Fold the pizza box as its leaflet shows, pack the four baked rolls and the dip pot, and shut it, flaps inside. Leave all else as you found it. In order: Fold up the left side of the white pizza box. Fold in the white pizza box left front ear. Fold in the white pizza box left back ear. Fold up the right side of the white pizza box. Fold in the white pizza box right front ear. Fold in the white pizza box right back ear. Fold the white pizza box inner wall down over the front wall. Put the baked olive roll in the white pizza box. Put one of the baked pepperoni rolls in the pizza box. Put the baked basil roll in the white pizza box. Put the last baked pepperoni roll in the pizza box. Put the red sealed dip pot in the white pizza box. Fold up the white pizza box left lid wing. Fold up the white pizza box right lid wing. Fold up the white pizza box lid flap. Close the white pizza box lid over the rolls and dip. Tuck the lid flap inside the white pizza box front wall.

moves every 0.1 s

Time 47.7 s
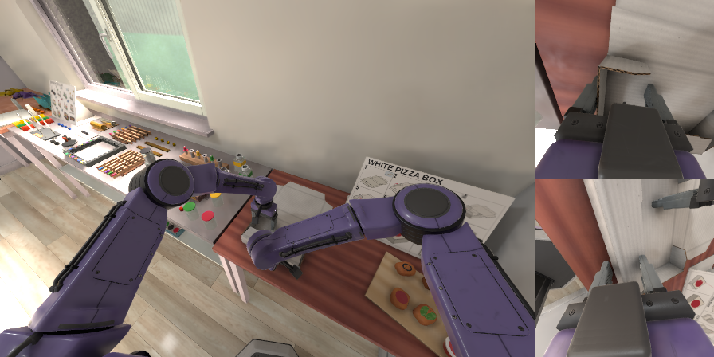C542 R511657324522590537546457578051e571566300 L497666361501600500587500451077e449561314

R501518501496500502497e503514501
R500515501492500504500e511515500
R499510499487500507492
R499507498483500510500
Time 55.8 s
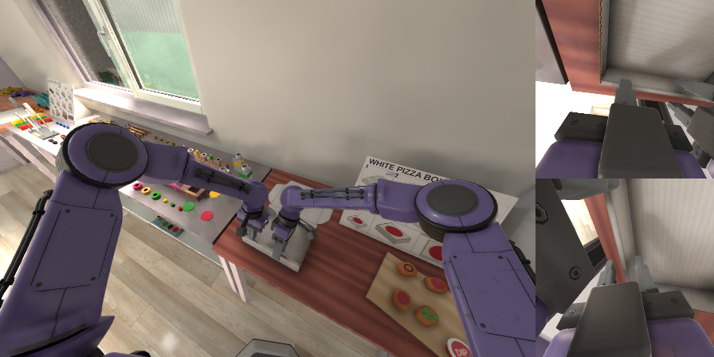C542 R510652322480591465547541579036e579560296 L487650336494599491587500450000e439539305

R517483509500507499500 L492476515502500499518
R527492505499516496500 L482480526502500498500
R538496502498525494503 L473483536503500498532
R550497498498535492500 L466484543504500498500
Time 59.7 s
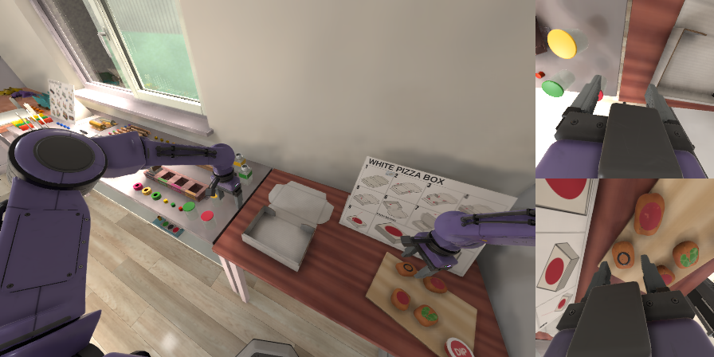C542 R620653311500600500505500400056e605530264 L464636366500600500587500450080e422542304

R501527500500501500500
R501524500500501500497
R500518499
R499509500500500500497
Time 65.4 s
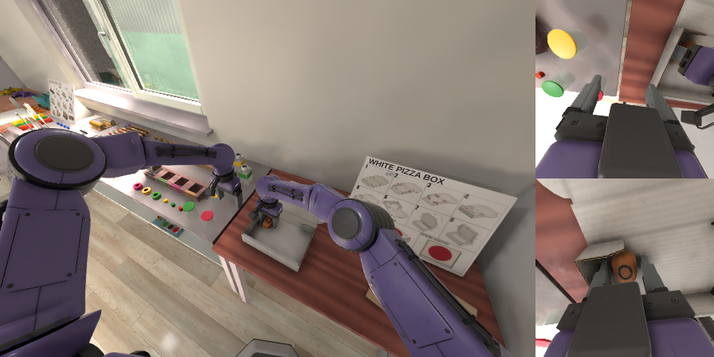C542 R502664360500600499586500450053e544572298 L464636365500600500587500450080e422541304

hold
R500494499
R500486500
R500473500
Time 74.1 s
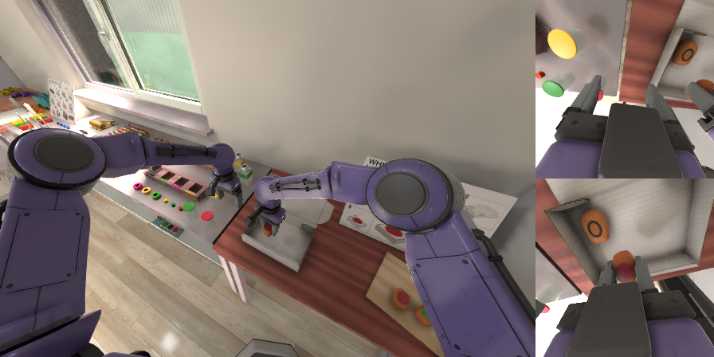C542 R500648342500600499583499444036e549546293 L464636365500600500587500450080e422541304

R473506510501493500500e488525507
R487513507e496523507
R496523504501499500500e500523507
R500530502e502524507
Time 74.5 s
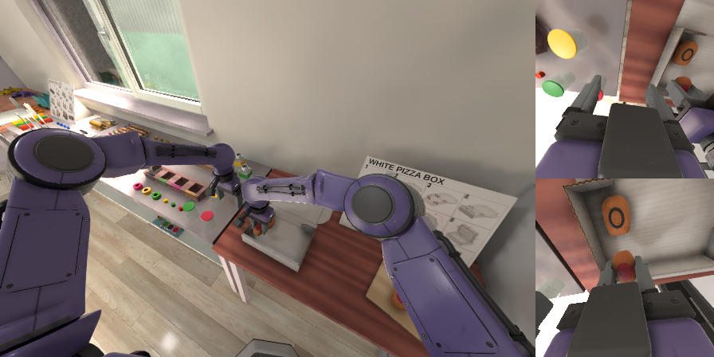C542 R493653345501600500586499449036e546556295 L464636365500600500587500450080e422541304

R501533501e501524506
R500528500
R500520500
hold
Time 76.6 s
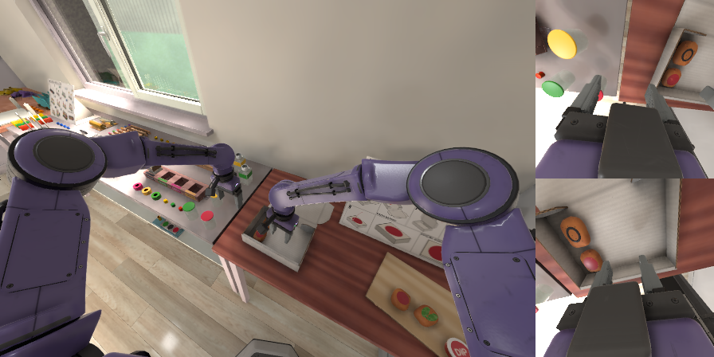C542 R515647333499600500580501440050e565539290 L464636365500600500587500450080e422541304

R581497456498513500503e555469469
R581498456498513501500e554474465
R578499457498512500500e551478463
R573499460498511500497e547484463
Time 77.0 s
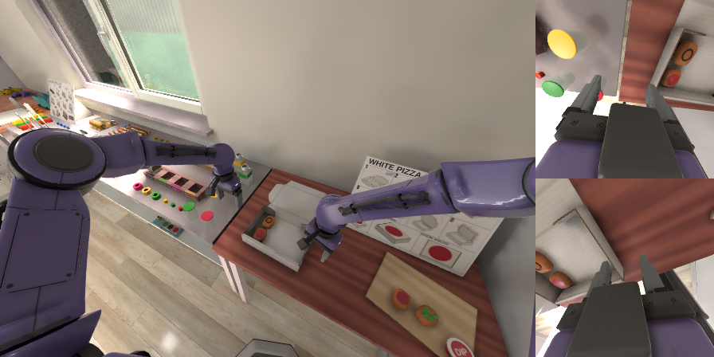C542 R544646318498600499569501428053e585529278 L464636365500600500587500450080e422541304

R569501463498511500500e542489463
R566502465498510500500e540492461
R567503464498511500500e538496458
R568504464498510499500e536498455
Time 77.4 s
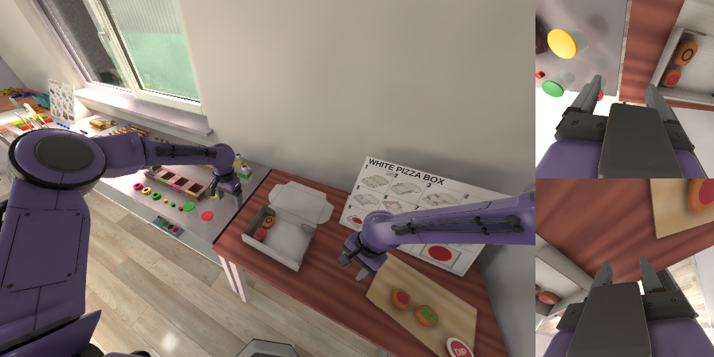C542 R568646305496600498559500419050e600526263 L464636365500600500587500450080e422542304

R569505463498511499500e533500453
R568506463498511499500e529502453
R566506464498510500500e523502456
R562507466498509500500e511498467
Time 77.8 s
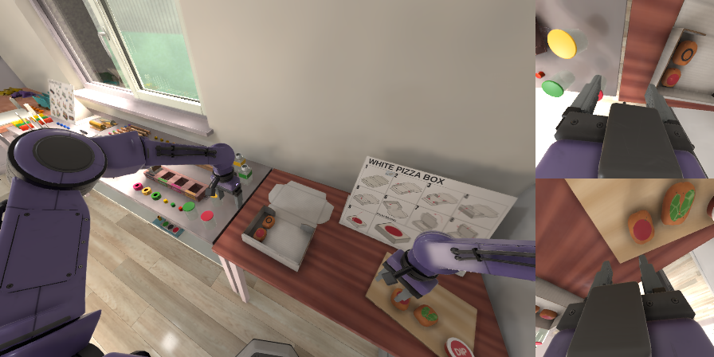C542 R592648292495600497548499412050e612526246 L464636366500600500587500450080e422541304

R557507469498509500500e499492480
R550506474499508499500e492490492
R534503483
hold
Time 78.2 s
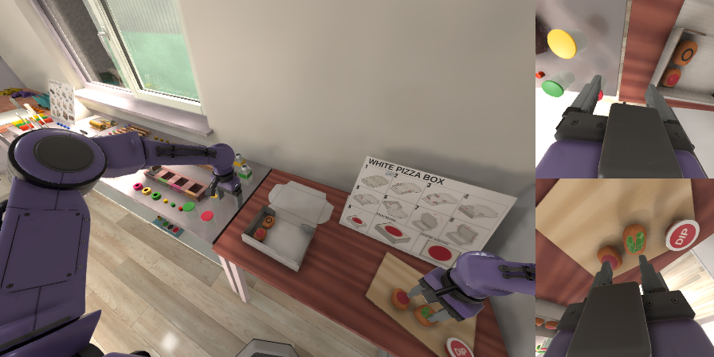C542 R610650282494600496539499408050e612524240 L464636365500600500587500450080e422541304

R505500498499501499500
hold
hold
R510501495500502500500e498499500
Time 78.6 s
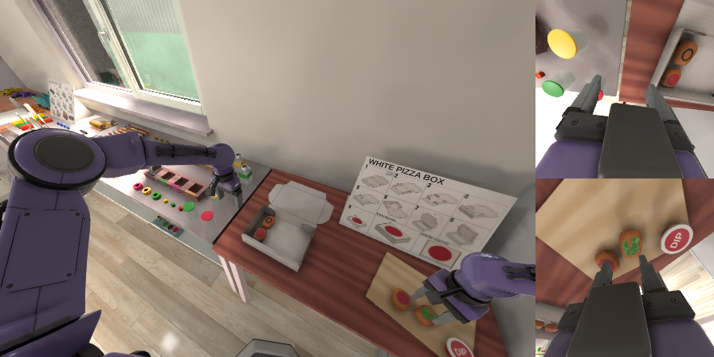C542 R611650281495600495539498408050e611524240 L464636365500600500587500450080e422541304

R518502490500503500500e499498499
R518502490e498498500
Re497498503
hold
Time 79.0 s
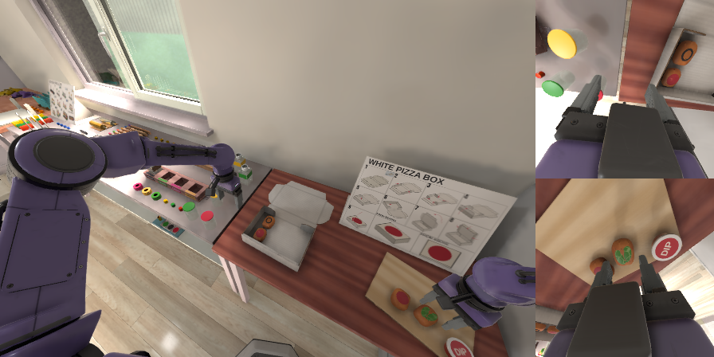C542 R616651279495600496536498407050e611523240 L464636366500600500587500450080e422542304

hold
hold
hold
hold
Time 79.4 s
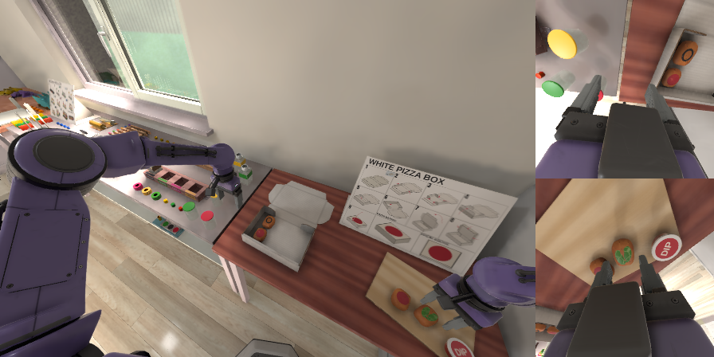C542 R616651279495600496536498407050e610523240 L464636365500600500587500450080e422541304

R501508500500502499500e498502513
R501517501501503498497e497504524
R500524501501503498500e499510530
R500526501501502499497
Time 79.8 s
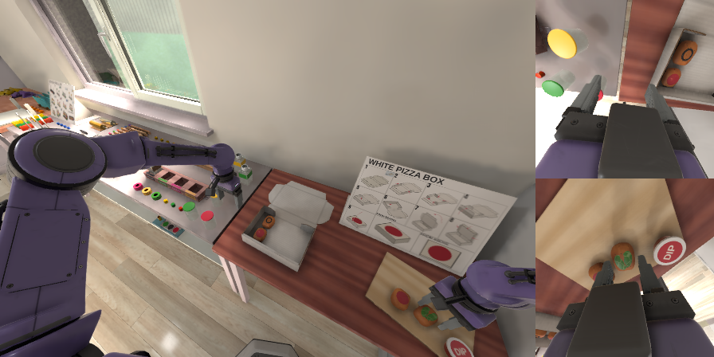C542 R617656279496600496533498406047e610525247 L464636366500600500587500450080e422541304

R500522500
R500517499
R500509500
hold
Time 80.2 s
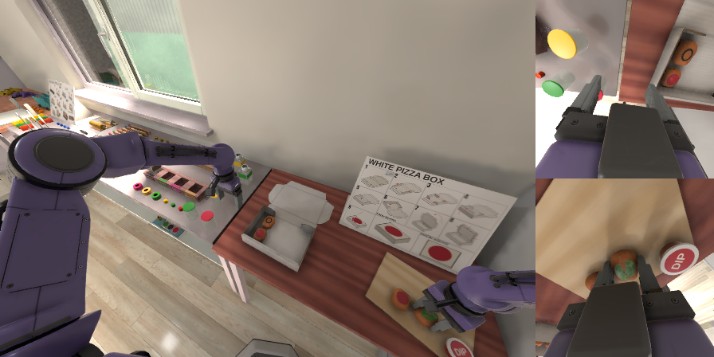C542 R617662279496600497533498406044e611529253 L464636365500600500587500450080e422541304

R500502500
R500501500500500500497
R500500500500500500509
R500500500500500500497
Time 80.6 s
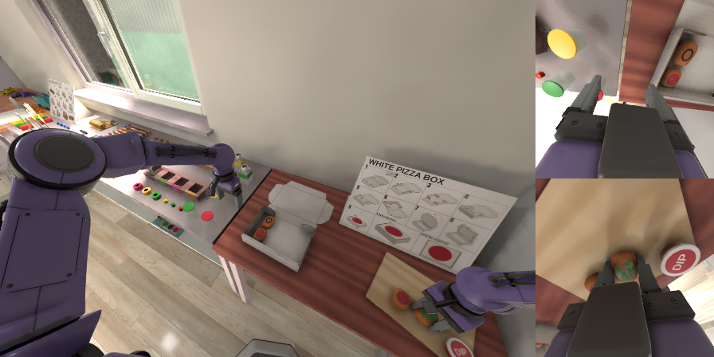C542 R617663279496600497533498406043e611529253 L464636365500600500587500450080e422541304

R500500500500500500496
R500500500500500500509
R500500500500500500497
hold
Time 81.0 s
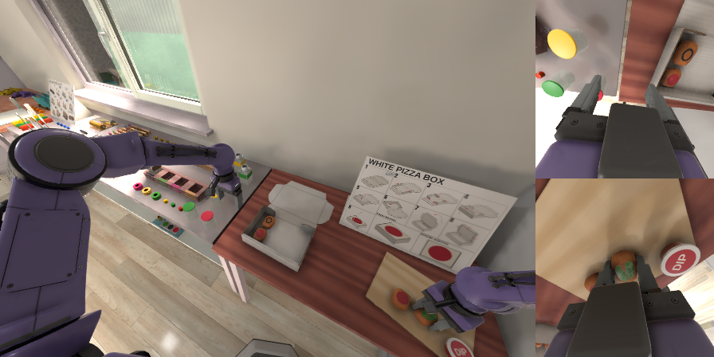C542 R617663279496600496533498406039e611529253 L464636365500600500587500450080e422541304

hold
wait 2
R500499500500500500497
R500496500500500500509
R500490500500500500497
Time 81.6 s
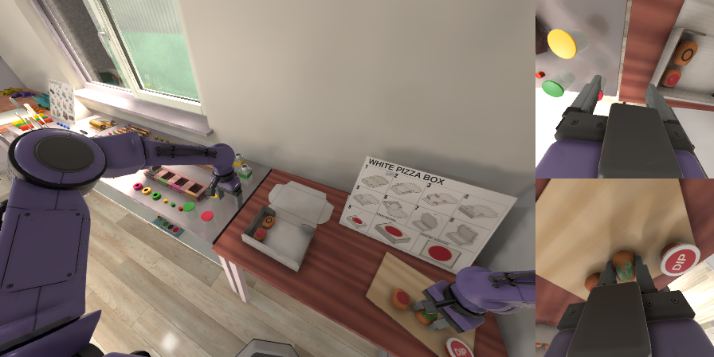C542 R616662279496600496533498406035e611529253 L464636365500600500587500450080e422541304

R500481500
R500472499
R500468500
R499469500
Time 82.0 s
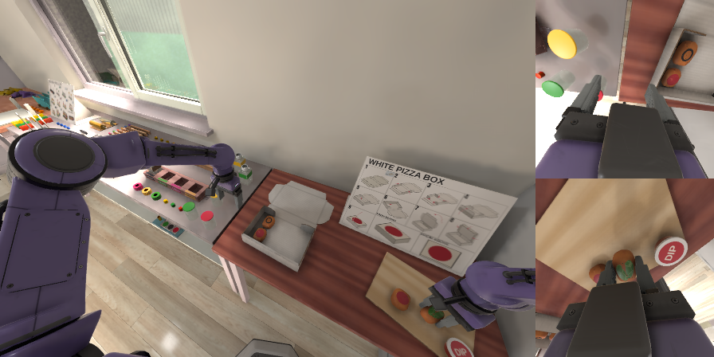C542 R617655279497600497533498406036e608523246 L464636365500600500587500450080e422541304

R500479500
R500490500
hold
hold
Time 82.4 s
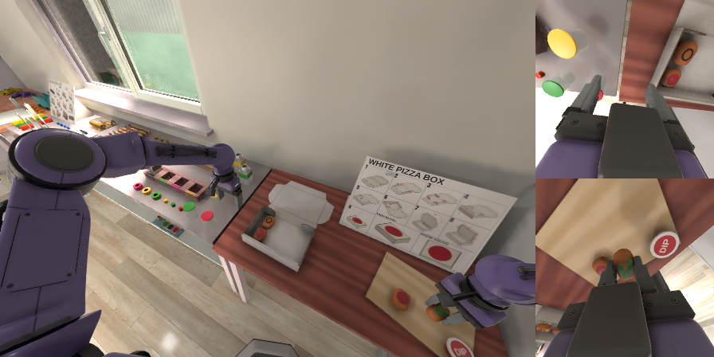C542 R617648279496600497533498405033e606520242 L464636365500600500587500450080e422541304

hold
hold
R487498509500497500500
R473497520500493500500
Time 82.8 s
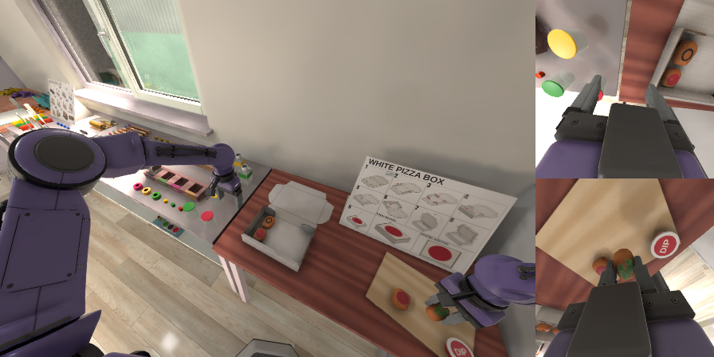C542 R616648279496600497533498406033e606520243 L464636365500600500587500450080e422541304

R457496533500489500500
R447496541501487499500
R438496547501486499500
R434496550502484500500e471502538
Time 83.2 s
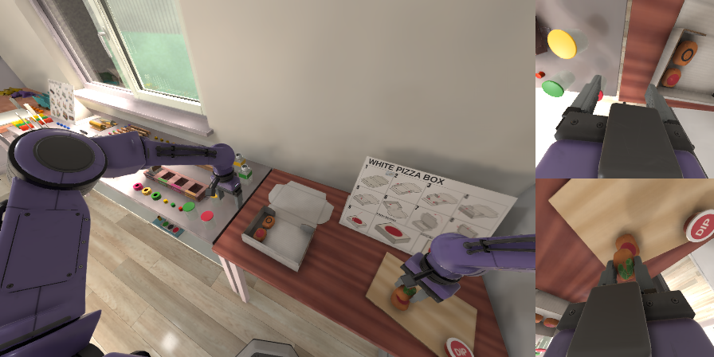C542 R598647293498600496547497412033e597519255 L464636365500600500587500450080e422541304

R433496550502484501500e473505536
R434497549502485501500e473508534
R437498547502486500500e472510533
R439499545502486500500e471513532
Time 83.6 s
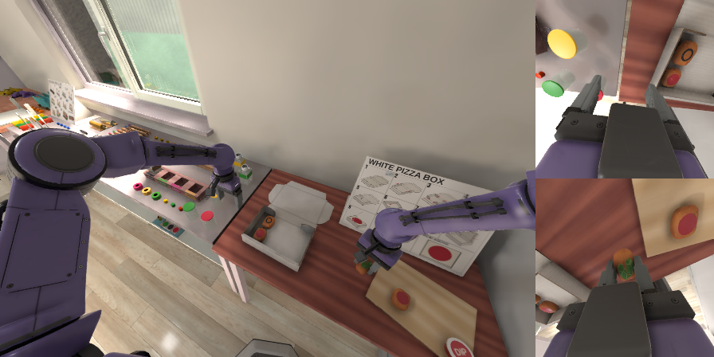C542 R577646309499600497562498421033e586521268 L464636365500600500587500450080e422541304

R439500546502485500500
R438501547501485501500
R437502547501485501500
R439503546502486500500
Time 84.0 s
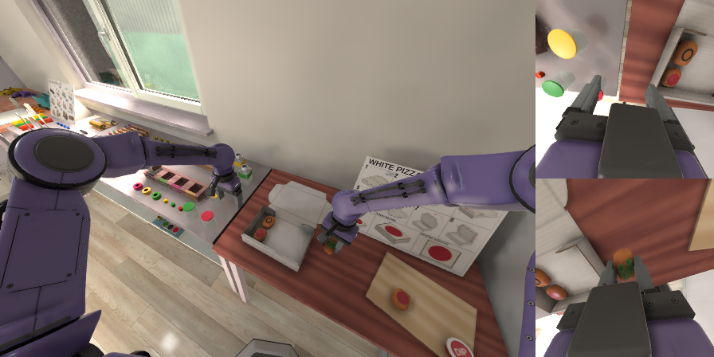C542 R555647325500600498575499434033e575527280 L464636365500600500587500450080e422541304

R445504541502487500500e471525525
R452504536502489500500e476525522
R464505527501492501500
R476507519501494500500
